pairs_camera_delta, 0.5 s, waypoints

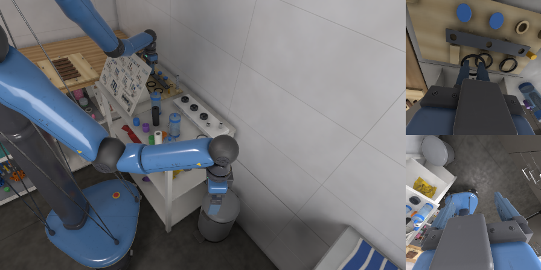R 28 190 741, -11 69 72, 4 73 -69, 94. L -334 -408 1504, -14 70 70, 63 61 -48, 21. Base. Camera 931, 11 -69 -72

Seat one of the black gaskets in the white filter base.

R: position x=+0 y=+0 z=+0 | L: position x=+0 y=+0 z=+0 rotation rx=-0.1 ry=+0.0 rz=+0.0 grip=+2 | base forward=+20 left=-27 turn_left=+0.0
